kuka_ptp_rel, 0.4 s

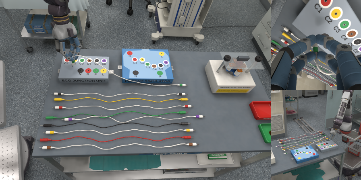R joints -19 19 122 -23 50 7, 690 62 122, -4 -33 -94, 88 44 -19, 0, tips 18 -5 147, 18 6 148, -18 9 146, -18 -8 146. Torso joints 417. Base. Camera 705 -570 767, 25 49 -84, 93 -35 8

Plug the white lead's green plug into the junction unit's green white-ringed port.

PTP_REL {A1 -5.84, A2 -0.60, A3 0.84, A4 -9.07, A5 -6.52, A6 15.86}
